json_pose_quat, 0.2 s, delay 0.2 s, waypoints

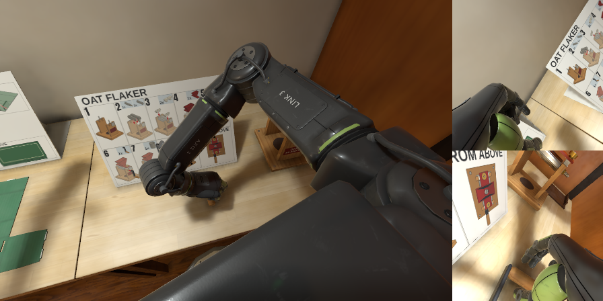R 320 -100 835, 0 0 -100, -20 -98 0, 40, tips 15 20 124, 24 74 125, 6 75 125, -10 41 66, -21 39 60. L 579 282 1130, 1 1 -100, -74 68 0, 25, tips 15 -19 125, 15 -74 125, 7 -43 74, -10 -41 66, -21 -39 60. Base. Head -29 56. Camera 86 -32 1420, 49 -27 -83, -49 -87 0
{"right": {"position": [0.320, -0.100, 0.835], "rotation": [0.000, 0.995, -0.099, 0.000], "gripper": 0.040, "thumb": [0.015, 0.020, 0.124], "index": [0.024, 0.074, 0.125], "middle": [0.006, 0.075, 0.125], "ring": [-0.010, 0.041, 0.066], "little": [-0.021, 0.039, 0.060]}, "left": {"position": [0.579, 0.282, 1.130], "rotation": [0.006, -0.403, 0.915, 0.001], "gripper": 0.025, "thumb": [0.015, -0.019, 0.125], "index": [0.015, -0.074, 0.125], "middle": [0.007, -0.043, 0.074], "ring": [-0.010, -0.041, 0.066], "little": [-0.021, -0.039, 0.060]}, "base": [0.000, 0.000, 0.000], "head": [-0.507, 0.979]}

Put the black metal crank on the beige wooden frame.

{"right": {"position": [0.320, -0.100, 0.817], "rotation": [0.003, 0.995, -0.095, 0.003], "gripper": 0.039, "index": [0.024, 0.073, 0.125], "ring": [-0.010, 0.041, 0.065], "little": [-0.021, 0.040, 0.059]}, "left": {"position": [0.578, 0.282, 1.130], "gripper": 0.024, "thumb": [0.015, -0.018, 0.124], "middle": [0.006, -0.044, 0.074], "ring": [-0.010, -0.041, 0.065], "little": [-0.021, -0.039, 0.059]}, "base": [0.000, 0.000, 0.001], "head": [-0.501, 0.978]}
